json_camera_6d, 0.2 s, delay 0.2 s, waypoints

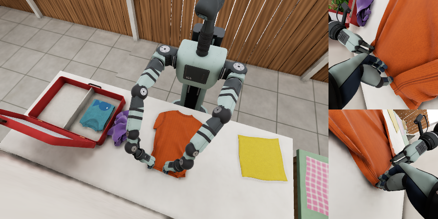R -86 327 1034, -5 65 76, 96 24 -15, 0, tips 13 33 105, 19 43 106, 2 39 106, -11 38 102. L 41 356 1006, 11 69 72, 94 16 -29, 25, tips 13 -20 104, 18 -58 105, 3 -58 105, -11 -58 102. Base. Camera 1082, 0 -48 -87
{"right": {"position": [-0.086, 0.327, 1.034], "rotation": [0.277, -0.722, 0.634, 0.960, 0.239, -0.147], "gripper": 0.000, "thumb": [0.013, 0.033, 0.105], "index": [0.019, 0.043, 0.106], "middle": [0.002, 0.039, 0.106], "ring": [-0.011, 0.038, 0.102]}, "left": {"position": [0.041, 0.356, 1.006], "rotation": [0.312, -0.710, 0.631, 0.944, 0.156, -0.291], "gripper": 0.025, "thumb": [0.013, -0.020, 0.104], "index": [0.018, -0.058, 0.105], "middle": [0.003, -0.058, 0.105], "ring": [-0.011, -0.058, 0.102]}, "base": [0.000, 0.000, 0.000]}

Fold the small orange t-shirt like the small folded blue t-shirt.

{"right": {"position": [-0.086, 0.327, 1.034], "rotation": [0.277, -0.722, 0.634, 0.960, 0.239, -0.146], "gripper": 0.000, "thumb": [0.015, 0.060, 0.093], "index": [0.016, 0.027, 0.099], "middle": [0.005, 0.031, 0.102], "ring": [-0.011, 0.038, 0.102]}, "left": {"position": [0.044, 0.329, 0.973], "rotation": [0.279, -0.722, 0.633, 0.959, 0.240, -0.150], "gripper": 0.024, "thumb": [0.013, -0.021, 0.105], "index": [0.018, -0.058, 0.105], "middle": [0.003, -0.057, 0.105], "ring": [-0.011, -0.058, 0.102]}, "base": [0.001, 0.000, -0.001]}
